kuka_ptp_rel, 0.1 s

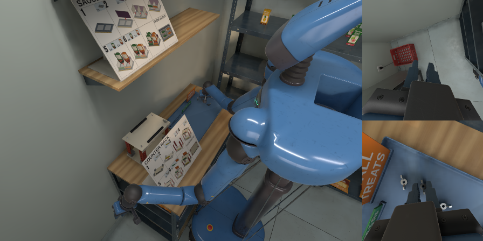R joints 31 26 63 -10 -67 26, 567 -551 855, 23 -33 -91, -82 -58 0, 17. L joints 40 11 103 0 -89 -69, 467 542 960, 33 27 -90, -41 -82 -40, 21. Torso joints 750. Base. Camera 53 691 1984, 35 -59 -73, -85 -53 2

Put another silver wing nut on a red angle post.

R: PTP_REL {A1 0.00, A2 0.03, A3 -0.40, A4 -0.03, A5 0.36, A6 0.07}
